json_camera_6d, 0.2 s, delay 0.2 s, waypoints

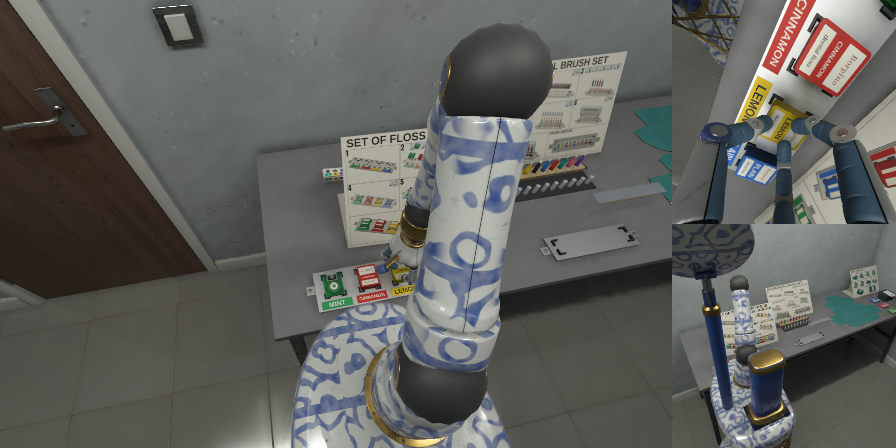R 166 110 832, 0 55 83, -19 -82 54, 25, tips 0 -24 146, 15 9 144, -17 10 144. Base. Head -10 57. Camera 798, 0 -55 -83
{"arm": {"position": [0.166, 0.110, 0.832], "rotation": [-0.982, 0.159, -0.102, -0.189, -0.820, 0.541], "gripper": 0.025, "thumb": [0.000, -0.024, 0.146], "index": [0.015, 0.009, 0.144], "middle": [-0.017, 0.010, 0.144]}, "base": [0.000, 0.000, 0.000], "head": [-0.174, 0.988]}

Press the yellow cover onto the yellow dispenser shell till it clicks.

{"arm": {"position": [0.166, 0.107, 0.829], "rotation": [-0.983, 0.158, -0.097, -0.185, -0.819, 0.543], "gripper": 0.023, "thumb": [0.000, -0.022, 0.146], "index": [0.017, 0.010, 0.145], "middle": [-0.019, 0.011, 0.146]}, "base": [0.000, 0.000, 0.000], "head": [-0.174, 0.987]}
